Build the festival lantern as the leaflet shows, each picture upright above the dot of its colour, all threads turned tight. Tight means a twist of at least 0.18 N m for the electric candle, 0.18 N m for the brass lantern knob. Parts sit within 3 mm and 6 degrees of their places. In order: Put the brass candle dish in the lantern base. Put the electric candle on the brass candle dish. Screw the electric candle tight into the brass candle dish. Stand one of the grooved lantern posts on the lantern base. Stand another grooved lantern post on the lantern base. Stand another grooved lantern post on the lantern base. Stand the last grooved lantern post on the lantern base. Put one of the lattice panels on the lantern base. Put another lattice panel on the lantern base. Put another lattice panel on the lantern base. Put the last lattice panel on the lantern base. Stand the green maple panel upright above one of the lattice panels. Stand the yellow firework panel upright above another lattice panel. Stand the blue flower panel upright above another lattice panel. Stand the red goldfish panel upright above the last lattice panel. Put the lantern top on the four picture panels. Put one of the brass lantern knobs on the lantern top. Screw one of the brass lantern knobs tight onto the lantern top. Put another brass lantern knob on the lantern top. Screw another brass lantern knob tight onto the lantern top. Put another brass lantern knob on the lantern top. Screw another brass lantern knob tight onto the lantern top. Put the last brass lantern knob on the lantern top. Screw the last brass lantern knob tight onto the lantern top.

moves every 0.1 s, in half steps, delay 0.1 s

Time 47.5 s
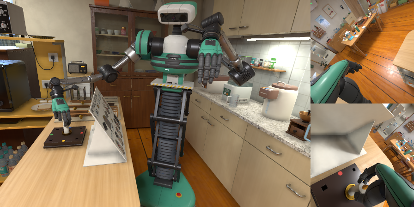C519 R382609464496600502568504427023t517524625i524562625m506563625r490543556l478542550e424552536 L542527404500600499524501597096t515512623i521394624m504394625r487393622l472396602e607530462

R503496501507392522500t498495500i500509501m500508501r500499502l500499501
R504496502506388523500t498495500r500498506l501498505
R503498505499388524500t499498500r500498504l501497505
R500498507497390524500i500502500r500498506l501499506
R501500509495404518500t500501500r500499505
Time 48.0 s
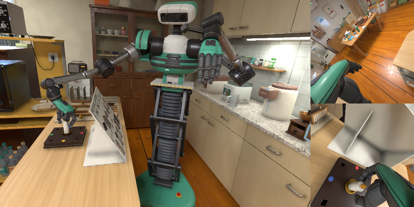C519 R382609464475596491594526521036t515520624i524571626m506572626r490541561l479539556e423541520 L542528403500600499524501597096t515512623i521394624m504394625r487393622l472396602e607530462

R499498506495424511500r500499505
R498500504498450504500t500501500r500500502l500500502
R498500501500472500500t500502500i500498500m500498500r500500501
R500498500500488500500t500507500i500495500m500494500
R503500501500496500500i500495500
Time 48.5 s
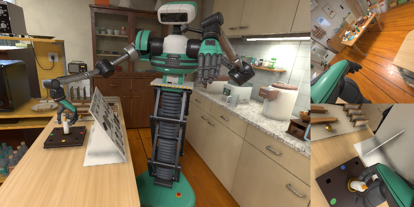C519 R382609464477595478576531557032t515523624i524570625m506570626r490540566l478539559e423542522 L541528403500600499524501597096t515512623i521394624m504394625r487393622l472396602e607530462

R501500502t500504500i500495500m500494500
Rt500503500i499500500m500496500
Rt500503500
Rt500499500i500498499
Rt500503499i500495499m500496498
Rt500508498i500493499m500494497r500500497l501500498
Rt501510497i499493498m500493497
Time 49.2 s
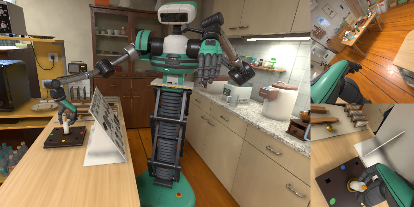C519 R382609464477595478576531557023t515528624i524567625m506565626r490540566l478539559e423542523 L541528404500600499524501597096t515512623i521394624m504394625r487393622l472396602e607530462

Rr500500497l501501497
R499498498500510500500t501509498i499493499r500500497
R499498498500526500500r500500497l500500498
R501498497500558500500r500500497l500500498
R502500496499592503500i499493498r500500497l500500498
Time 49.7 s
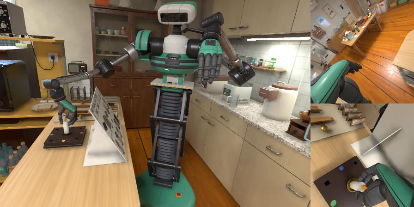C519 R382609464475595482583531547021t515529624i524566626m506564625r490540561l479540555e423542522 L541528404500600499524501597096t515512623i521394624m504394625r487393622l472396602e607530462

R501500494499612503500
R500500493498616501500t501506499i499496499m500496499r500501497l500501498
R500500493500616500500l500501498
R498500494501616502500t502507498
R498500494501616502500r500502499l500501499
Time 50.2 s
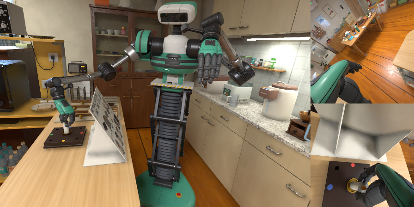C519 R382609464470595511585532458021t515528624i524565626m506563625r490541557l478541552e424548529 L541528404500600499524501597096t515512623i521394624m504394625r487393622l472396602e607530462

R497500495499616503500t502509498i499496499
R498500497499616503500t502511498
R498500497499614503500t502512497i499495499m500496499r499501499
R499500498498580501500
R501500497500536500500
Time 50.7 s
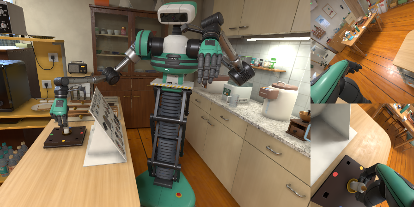C519 R381609464491595530510531405021t514527624i524565625m506563625r490543556l478542551e427556539 L541527404500600499524501597096t515512623i521394624m504394625r487393622l472396602e607530462

hold
hold
R503500498501490502500t502510498i499496499m500497499
R504500499501480502500t501504499i500499499m500499499
R506500498500462500500t499500500i500501500m500501500
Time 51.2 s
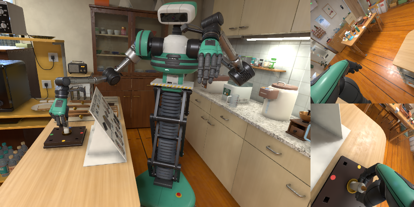C519 R381609463492595530505531405021t515527624i524564626m506562625r490543556l478542551e428557540 L541527404500600499524501597096t515512623i521394624m504394625r487393622l472396602e607530462

R507500500502440499500t500499500i500501500m500502500
R507498503502412499500t500499500i500502500m500503500
R505498504500392500500t500499499i500503500m500503500
R503498505499382498500t499496499i500505500m500505500r500500501
R502500506501380497500t500494500i500506500m500507500r500499502l500499501
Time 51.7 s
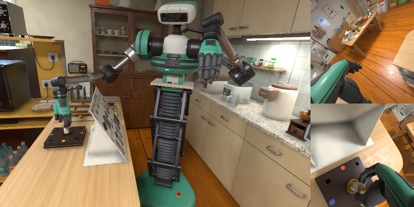C519 R382609463474594519565532431028t515524624i524568625m506566625r490543556l478542551e425553536 L542528404500600499524501597096t515512623i521394624m504394625r487393622l472396602e607530462

R500498507501380497500t500496500i500504500r500498506l501497504
R500498507502380499500t501500500r500499504l501498506
R500498507502380499500
R498498508502384499500r500498503l500500504
R497498507501404497500r500498504l500500502
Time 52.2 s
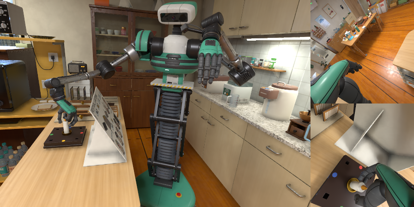C519 R382609464470595488592532523036t515521624i524572625m506572625r490541561l478540557e422544526 L541528403500600499524501597096t515512623i521394624m504394625r487393622l472396602e607530462

R498498504500426500500
R498500501500454500500l501500501
R498500501500474500500t500502500i500497500m500497500r500501502
Rt500507500i500495500m500495500
Rt500509500i500495500
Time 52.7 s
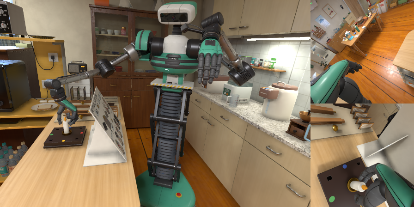C519 R382609464479595476570532564033t515522624i524571625m506571625r490540566l479539559e422542523 L541528404500600499524501597096t515512623i521394624m504394625r487393622l472396602e607530462

Rt500503500i500495500m501495500
Rt500503500i500499500m501495500
Rt500501500i500498500m500499500
Rt500505499i499497499m500498499r500500498l500500498
Rt500506498i499496498r500500497
R500500500500502500500t500508498i499494498m500496498l501500497
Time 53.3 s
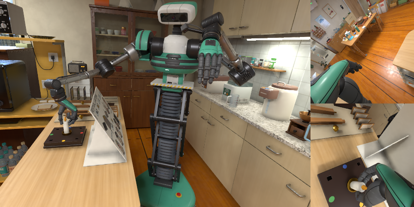C519 R382609464479595476570531564023t515529624i524567625m506566625r490540565l479539558e422542523 L541528404500600499524501597096t515512623i521394624m504394625r487393622l472396602e607530462

R500500500500512500500r500500497
R502498499500530500500r500500497l501501498
R502498496500560500500m500495499l500500498
R504500495500588500500t502508499r500500497l500500498
R504500495501602502500l500500498
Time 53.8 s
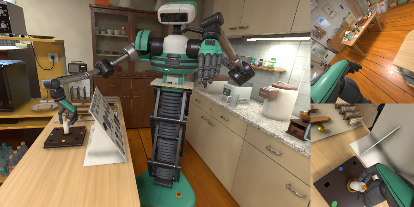C519 R382609464472595486589531532022t514529624i524566625m507565625r490540561l479540555e422543524 L541528404500600499524501597096t515512623i521394624m504394625r487393622l472396602e607530462

R501500494499604503500t502508498r500501497l500501498
R501500494498604501500t502510497l500501498
R499500496498606501500t502511497r500501498l500501498
R499500496500606500500r500501498l500501498
R499500496501604502500
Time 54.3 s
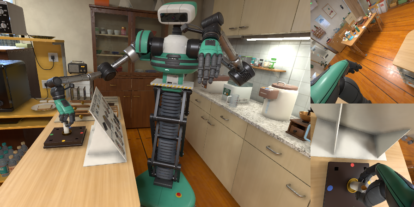C519 R382609464471595514579532447021t515528624i524565625m507565625r490541557l478541552e423549533 L541528404500600499524501597096t515512623i521394624m504394625r487393622l472396602e607530462

R499500496501604502500r500501499e518534534
R499500496499606503500
R498500497498606501500
R498500497499598503500t502512497r499502499
R501500497501562502500
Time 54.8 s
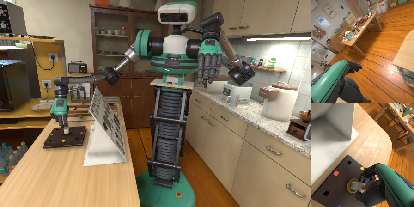C519 R381609464490595530514531406021t514528624i524565625m507565625r490542556l478542551e427556539 L541528404500600499524501597096t515512623i521394624m504394625r487393622l472396602e607530462

R502500496501526502500
hold
R503500498
R500500500500500500500
hold
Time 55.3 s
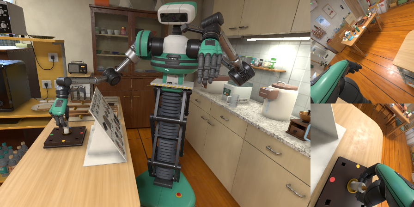C519 R381609464496595531494530405021t514528624i524565625m507564625r490543555l478542551e429558541 L541527404500600499524501597096t515512623i521394624m504394625r487393622l472396602e607530462

hold
hold
R500500500500500500500
Rt503512497i499496500m499496498
hold
hold
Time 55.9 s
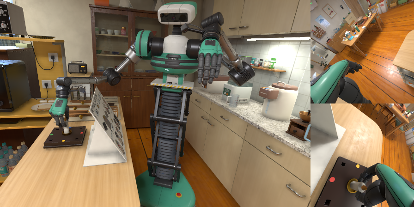C519 R381609464496595530494530405021t515528624i524565625m506564625r490543555l478542551e429558541 L541528404500600499524501597096t515512623i521394624m504394625r487393622l472396602e607530462

Rm500497499
R502500499502492499500t501506499i500498500m500499500
R503500498502480499500t500499500i500500499m500501500
R506500498501460502500i500501500
R506500498501440502500t500499500i500502500m500502500
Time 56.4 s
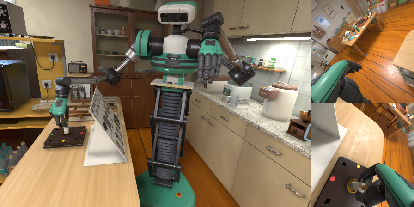C519 R381609464494595531500531405022t515527624i524566626m506564625r490543555l478542551e428557541 L541528404500600499524501597096t515512623i521394624m504394625r487393622l472396602e607530462

R504500502500414500500t500499500i500503500m500503500
R502498503501394497500t500498500i500504500m500504500
R503498505501382497500t500495499i500505500m500506500r500499502l500499501
R502498506499380498500t500496500r500498506l501498505
R502500506499380498500r500498504l500499504
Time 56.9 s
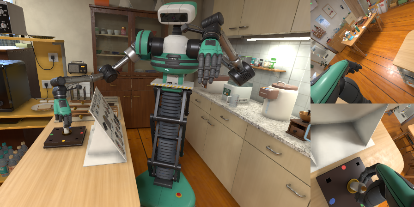C519 R382609464474595519567532433031t515524624i524570625m506569625r490543556l478542551e424551535 L541528404500600499524501597096t515512623i521394624m504394625r487393622l472396602e607530462

R500498507500380500500r500499507l501498504
R500498507502382499500r500499505l501498503
R497498507502384499500m501500501r500499505l501499503
R498498504501402497500r500500502
R498498504502426499500r500500501l500500501
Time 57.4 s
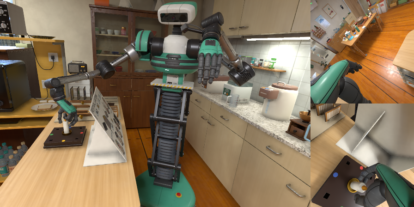C519 R382609464470595488591532525036t515521625i524572626m506572625r490540565l479538558e422544525 L541528404500600499524501597096t515512623i521394624m504394625r487393622l472396602e607530462

R498500504500454500500l500500501
R498500501500474500500t500504500i500497500m500496500
Rt500506500i500495500m500494500
Ri500495500m500494500
R500500500500500500500t500505500i500494500m500494500
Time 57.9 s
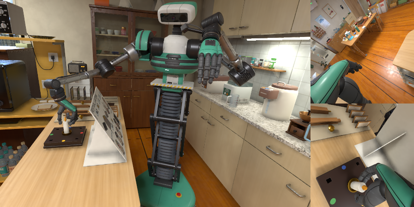C519 R381609465478595478575531559030t515524625i524570626m507569626r490540566l478538559e422542523 L541528404500600499524501597096t515512623i521394624m504394625r487393622l472396602e607530462

Rt500505500i500495500m500499499
R500498500t500502499i500498499m500497498
Rt500506498i499497499m499495498r500500498l501501499
Rr500500497l501501497
R500500500500502500500
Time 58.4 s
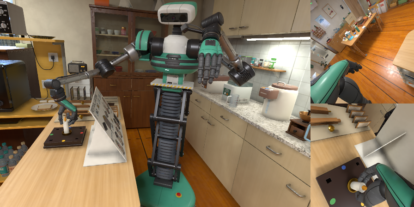C519 R382609465478595478575531559022t515529624i523566625m506566625r490540564l479539558e422542523 L541528404500600499524501597096t515512623i521394624m504394625r487393622l472396602e607530462

R502498499500514500500t501506499i500496499r500500497l501500497
R502498499500532500500r500500497
R502500496498566501500l500500498
R501500494499596503500t501507498i499496499m500495499r500500497l500500498
R501498494501612502500
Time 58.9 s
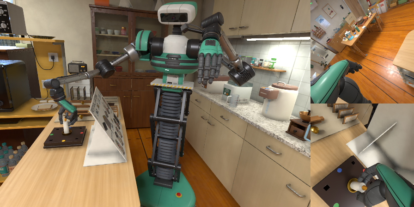C519 R382609464470595489592532522022t515529624i524566625m506565625r490540560l479539554e422544525 L541528404500600499524501597096t515512623i521394624m504394625r487393622l472396602e607530462

R501500494500616500500r500501497l500501498
R500500493498616501500
R498500494499616503500
R497500495499616503500t500509498r500501499l500501499
R497500495499616503500
